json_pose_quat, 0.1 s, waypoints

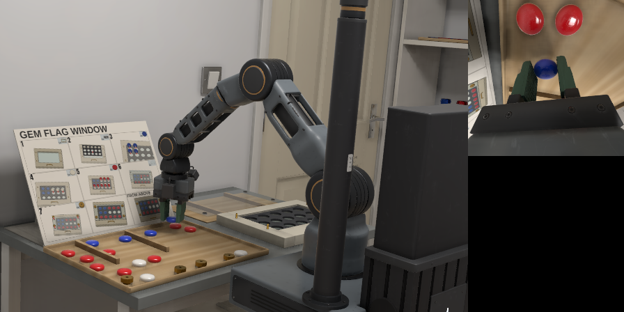R 555 62 52, 0 0 -100, -85 -53 0, 31. Base. Camera -876 1197 561, 72 -67 -18, -67 -74 7
{"arm": {"position": [0.555, 0.062, 0.052], "rotation": [0.001, 0.874, -0.486, 0.001], "gripper": 0.031}, "base": [0.000, 0.000, 0.000]}

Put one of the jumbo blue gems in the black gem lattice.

{"arm": {"position": [0.543, 0.009, 0.079], "rotation": [0.001, 0.843, -0.538, 0.001], "gripper": 0.026}}
